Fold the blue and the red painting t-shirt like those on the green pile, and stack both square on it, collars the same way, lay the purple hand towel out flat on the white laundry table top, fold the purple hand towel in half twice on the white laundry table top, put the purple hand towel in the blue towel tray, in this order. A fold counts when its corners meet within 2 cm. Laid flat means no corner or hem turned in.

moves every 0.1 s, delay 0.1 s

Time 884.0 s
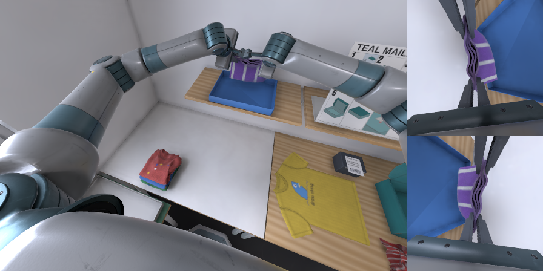C552 R569584414526556579524417551011e616554306 L538584428544555570476583450010e428564357 E518552

R503502504501503500500 L503501507
R502504504501502500500 L504504507501502500500
R502508505501502500500e492503505 L504508507501502500500
R502511505501502500500 L504511507501502500500
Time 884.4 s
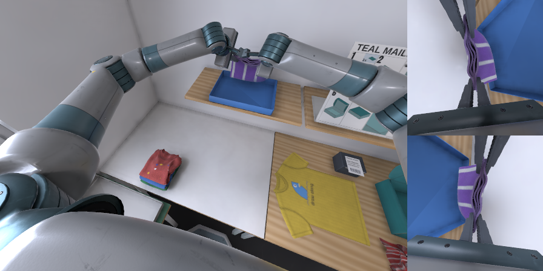C552 R569585416528555578526417549011e614554307 L539585432547555569475583451010e429564357 E518552

R502513504501502500500 L503514506501502500500
R502513502 L502514504500502500500
R501512500 L501513501
R500510497 L500510497500500500500
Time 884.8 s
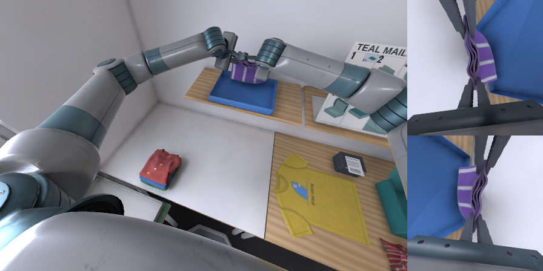C552 R570589418530555578527417549011e613556308 L540589434548555568473583451010e430566357 E518552

R498509492501499500500 L498508491501499500500
R497508488501498500500 L496507485501498500500
R496507485500497501500 L494507482501497500500
R496507484500497501500 L494507481500497500500
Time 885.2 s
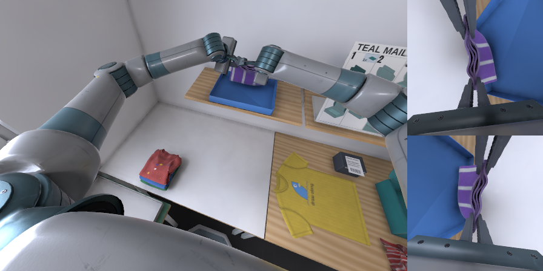C552 R569593417529555578526417549011e614558307 L540593432548555568474583451010e429569356 E518552

R496507485500497501500 L494507482500497500500
R496508486500497500500 L495506484500497501500
R496508487500497500500 L495507484500497501500
R496508487499497500500 L495507484
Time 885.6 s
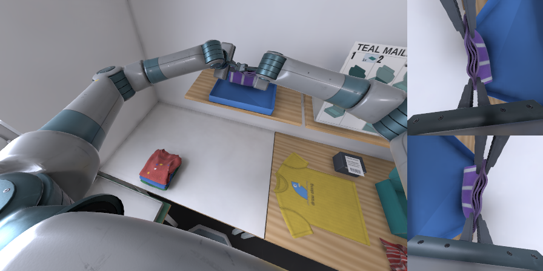C552 R568596412526556579525417550011e617560305 L538596427545555570476583450010e426572355 E518552

R496508487499497501500 L495508485499497500500
R497508488 L495507485499497500500e499503499
R497509489500498500500 L495507487
R497509490500498500500 L496508487500498501500
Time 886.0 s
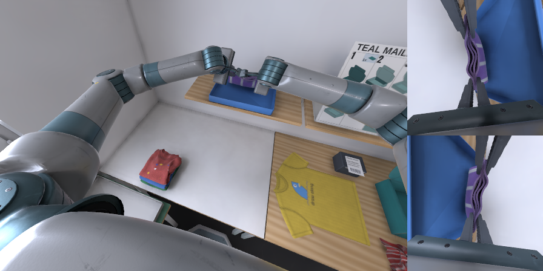C552 R567599408523557579523418552011e619562303 L536599422543556571477582448010e425574355 E518552

R497510490499497500500 L496509488499498501500
R497509491 L497509488499498500500
R498509491499498500500 L497509489499498500500
R498508492 L497509490
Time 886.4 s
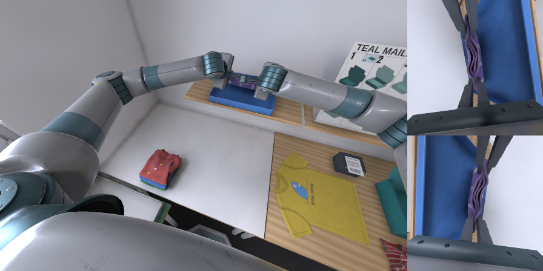C552 R566603405521557579522418553011e621564302 L535602419541557571478582447010e424575354 E518552

R498508492500498500500 L497508490500498500500
R498508493 L497508491500498500500
R499508494499499500500 L498508492
R499507495499499500500 L499508493499499500500
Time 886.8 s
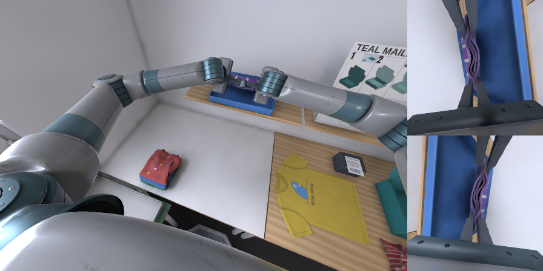C552 R565606403519558579521419554011e622566301 L534605416539558572479581446010e424577354 E518552

R498506495 L499507494
R498506495 L498506494
R498505495 L498505494
R499505496500499500500 L498505495500499500500
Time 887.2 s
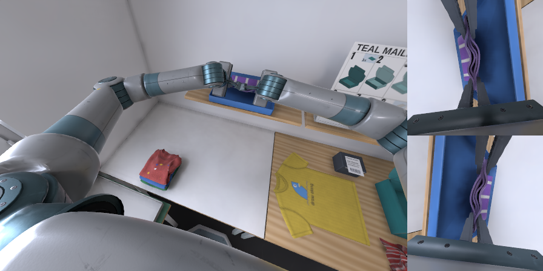C552 R565609402519559579521419555011e622568300 L533608414538558571479581445010e424579353 E518552

R499504496 L499505496
R499505496 L499505496
R499504497 L500505496
R499504497499500500500 L499504496499500500500
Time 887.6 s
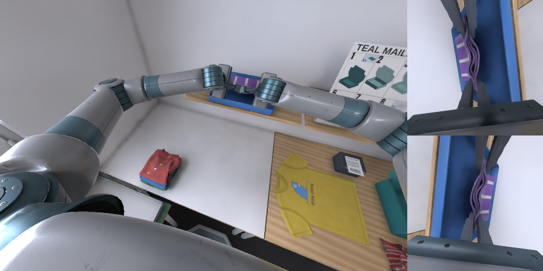C552 R564610401518559579521419555011e622569300 L533610413538558572480581445010e423580353 E518552

R499503497e499499501 L499504496
R499503497499499500500e500500500 L499503496
R499503497 L499504496500499500500
R500503497 L500503497
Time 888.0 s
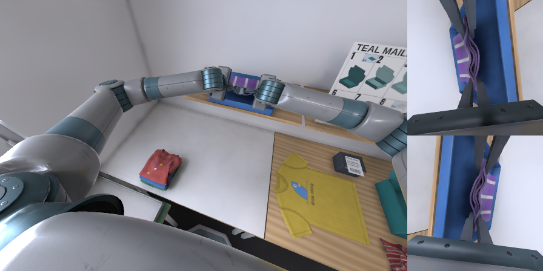C552 R564612401518559579521420556011e622569300 L532612412538559571480580444010e423581352 E518552

L500502497
hold
hold
hold
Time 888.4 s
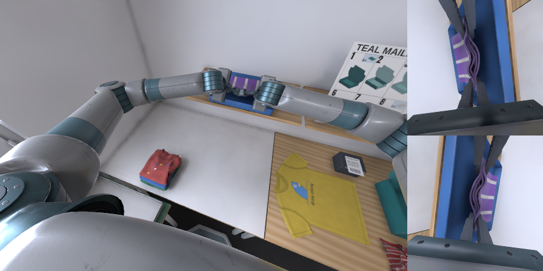C552 R564613400517559579520420556011e623570299 L532613412537559572480580444010e423582352 E518552

L500499499499500500500
hold
R500499498500500501510 L500498499499500501510
R500500498499500501500 L500498498499500501500
R499500498498500501505 L499499498499500501504
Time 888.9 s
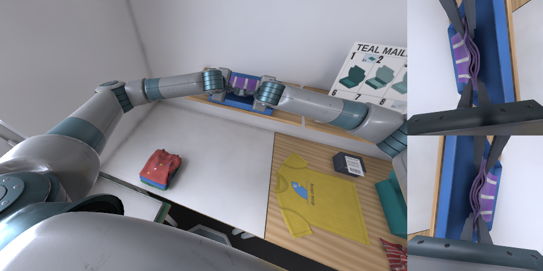C552 R564613400517559579521420556020e623570299 L532613412537560571480580443021e423582352 E518552

R499499497 L499499497498500501500
hold
hold
R500499498
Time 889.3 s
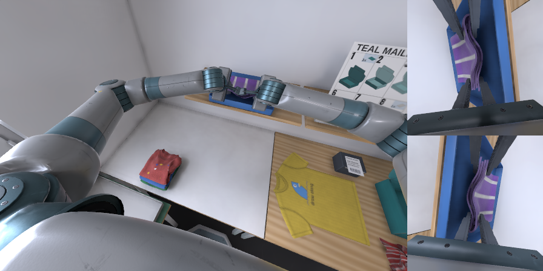C552 R564613400517561577521421558025e623569299 L532613412536561570479579442025e424581353 E518552

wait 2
R500499497499500500500 L499499497499500500500
R499499495498500501500 L499499495498500501500
R498498493497500501500 L498499493498500501500
R498498492497500501500 L498498491497500501500
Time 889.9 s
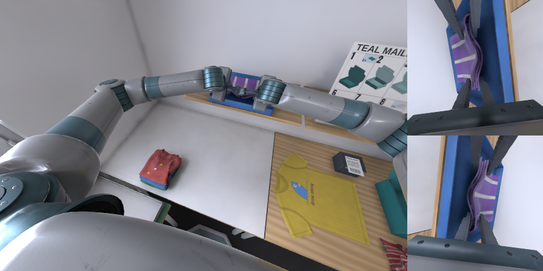C552 R564613399517562577521422558025e623569299 L532613411536562569478578441025e424581353 E518552

R498497491497500501500 L497497490497500501500
R497497489497501501503 L496496488497500501503
R496494486496501501500 L495494486497500501500
R495491484496500501500 L495491485497500501505
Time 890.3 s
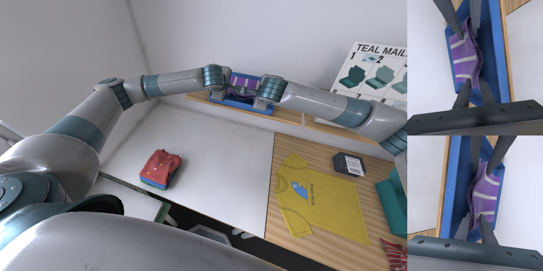C552 R563613397516565575523424561028e623568299 L531613408535565567478576439025e423580353 E518552

R494487483 L495487484497500501500
R495485483498500501504e503487500 L495485484
R494483483e501489501 L495482483
R495481483499500500504e501488501 L495481483499500500506
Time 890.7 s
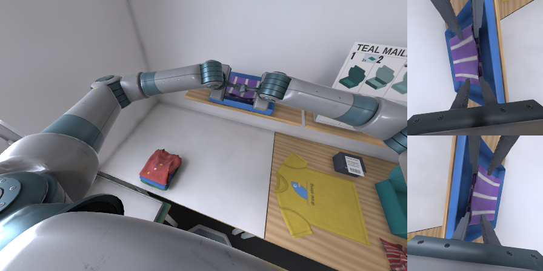C552 R561610392515567572523427564032e624565299 L529609404535567565477573436030e422577353 E518552

R494479483e501488501 L494479483
R495479484500500500504 L494479484500500500504
R494480484 L494479484
R495480484501500500504 L495481484501500500504
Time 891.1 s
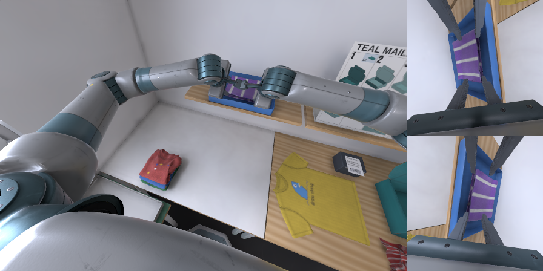C552 R560603387515568572523427564040e625561299 L527603398535568565477573436040e421574354 E518552

R495482485 L496483485e498488502
R495484485501500499503 L496484486501500500503e499488502
R496486487 L496486488e499492501
R496488489 L497488488e500495501
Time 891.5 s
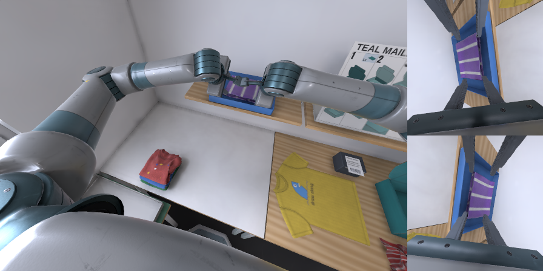C552 R558597382515567572523426563047e625558299 L526597394535567565477574437047e420570355 E518552

R497489491 L497490491
R497491492500500500503 L498491492500500500503
R498492493 L498492493
R498494494 L498493494
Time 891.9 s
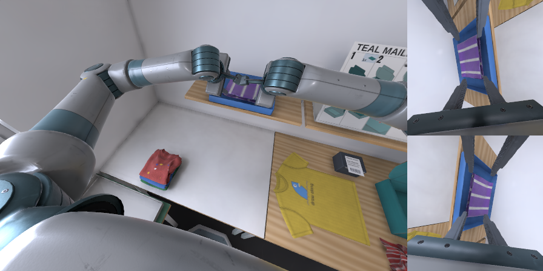C552 R557594379516567573523426563050e625556300 L525594391535567565477574437050e420569355 E518552

R499495495
L499497497
R500498498
hold
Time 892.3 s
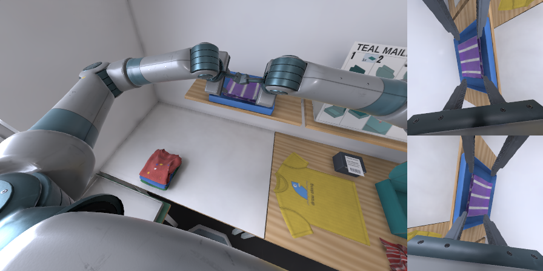C552 R556592378515567573523426563050e625555300 L524592390535567565477574437050e419568355 E518552

hold
R500499494499500500540 L498499494500500500540
R500498488498500501540 L495498489499500501540
R500497480497500501540 L491498483497500501540
R501497474496500502540 L488497478495500502540
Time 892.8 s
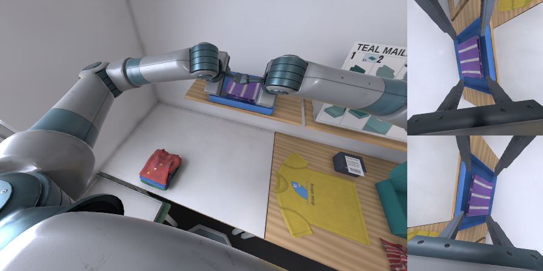C552 R556592376515568572523427564082e625555299 L524592388535567565477574436082e419568355 E518552

R501497467494500502537 L485496472494499502537
R501496461493500503500 L482496467493499503500
R501495457492499503500 L480496464492499503500
R501496456492499503500 L480496463492499503500
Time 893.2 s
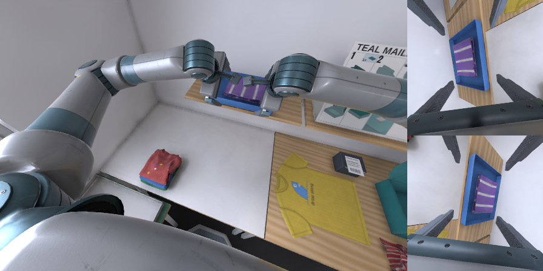C552 R557591367513572568525431568128e628553297 L519591380533572561476569432128e417566355 E518552

R501496460492499503500 L481496466492499503500
R501497465493500502500 L484496470493500503500
R501497473494500502500 L487497477495500503500
R501498480 L490498483496500502500
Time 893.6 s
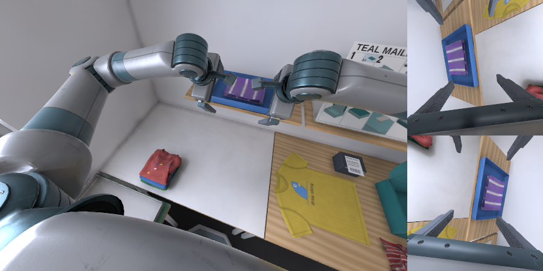C552 R557590354510578562526438574128e632552295 L513590369531578555474562426128e415563355 E518552

R501499488 L494499489
R500499493
R499499497499500500500
hold
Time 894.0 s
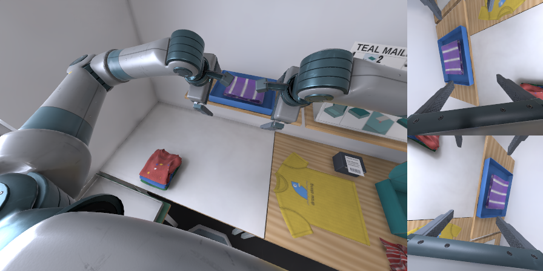C552 R558590349509580559527441576128e633551293 L510590365529580552473559424128e414562354 E518552

hold
hold
hold
hold
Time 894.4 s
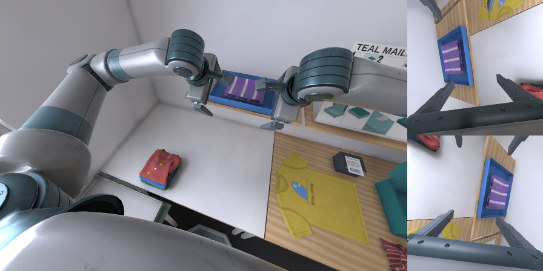C552 R557590349509580559527441576128e632551294 L510590365529580552473559424128e415562354 E518552

R500500498
hold
hold
hold
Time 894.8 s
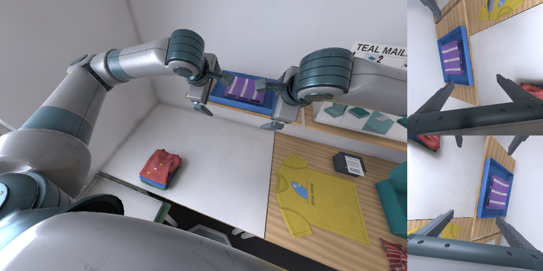C552 R557590349509580559527441576128e632551294 L510590365529580552473559424128e415562354 E518552

hold
